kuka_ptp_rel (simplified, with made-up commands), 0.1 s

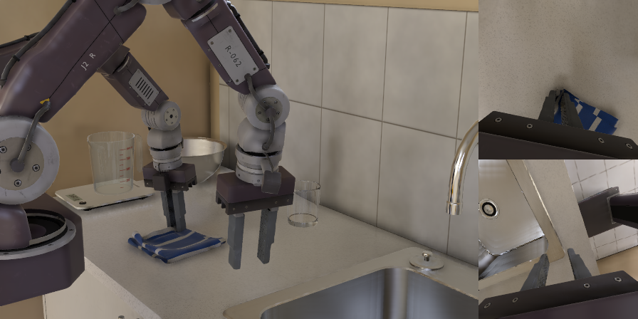R joints 9 33 112 17 36 -103, 422 -198 135, 3 17 -99, -98 17 0, 40. L joints 10 67 70 2 36 -164, 558 267 16, 12 0 -99, 45 -89 5, 14. Torso joints 801. Camera -185 -1023 575, 56 79 -26, 81 -58 0

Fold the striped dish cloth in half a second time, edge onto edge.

L: PTP_REL {A1 -0.12, A2 -0.10, A3 0.19, A4 -0.02, A5 -0.10, A6 0.14}
L: GRIP(13.7)
